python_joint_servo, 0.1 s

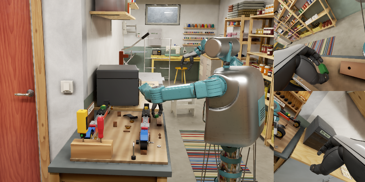R joints 121 76 -77 119 89 -78 31, 459 -308 1217, 17 5 -98, 95 26 18, 21, tips 15 22 125, 15 72 126, 6 44 74. L joints 84 13 -84 62 110 -66 -62, 526 -6 915, 0 0 -100, 21 98 0, 38, tips 16 -21 124, 24 -73 125, 6 -73 125. Torso joints 303. Base. Camera -410 1676 1495, 54 -82 -21, -84 -55 1
right.servo_j([2.114, 1.318, -1.336, 2.071, 1.560, -1.360, 0.545])
right.gripper.move(0.021)
right.move_thumb(0.015, 0.022, 0.125)
right.move_index(0.015, 0.072, 0.126)
right.move_middle(0.006, 0.044, 0.074)
left.servo_j([1.468, 0.232, -1.474, 1.085, 1.912, -1.149, -1.077])
left.gripper.move(0.038)
left.move_thumb(0.016, -0.021, 0.124)
left.move_index(0.024, -0.073, 0.125)
left.move_middle(0.006, -0.073, 0.125)
torso.move(0.303)
base.move(0.000, 0.000, 0.000)

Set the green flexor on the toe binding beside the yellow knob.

right.gripper.move(0.022)
right.move_thumb(0.016, 0.021, 0.125)
left.gripper.move(0.031)
left.move_thumb(0.016, -0.025, 0.124)
left.move_index(0.024, -0.069, 0.125)
left.move_middle(0.006, -0.069, 0.125)
